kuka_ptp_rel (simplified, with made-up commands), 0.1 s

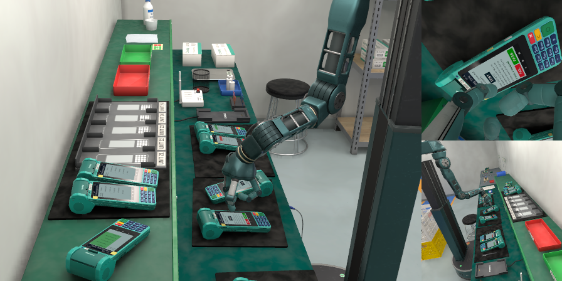R joints -47 4 83 -38 -77 -80, 379 233 84, 12 20 -97, -74 67 5, 9, tips 0 0 153, 17 10 113, -17 10 113. Torso joints 813. Base. Camera 385 1474 906, 4 -89 -44, -100 -6 3

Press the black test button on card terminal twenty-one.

GRIP(9.7)
